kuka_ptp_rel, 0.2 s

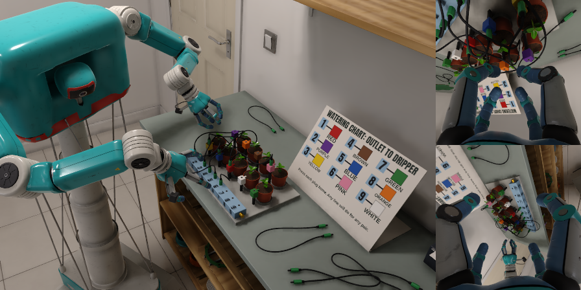R joints 57 23 -34 74 74 -76 -137, 565 -38 307, 13 63 -76, -99 6 -12, 100, tips 0 -57 124, 57 0 123, 0 57 123, -57 0 123. L joints 10 56 -37 138 12 -99 36, 358 355 202, 52 32 -79, -83 39 -39, 35, tips 0 25 123, 24 0 123, 0 -24 123, -24 0 123. Torso joints 627. Base. Camera 1094 -653 1003, -47 66 -59, 81 58 0

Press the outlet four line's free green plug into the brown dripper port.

R: PTP_REL {A1 0.03, A2 0.07, A3 0.06, A4 0.07, A5 0.06, A6 -0.08, A7 0.03}
R: GRIP(100.7)
L: PTP_REL {A1 -11.26, A2 14.92, A3 11.99, A4 -1.00, A5 13.58, A6 20.11, A7 -10.10}
L: GRIP(39.7)
SET_torso({t1 -0.9})
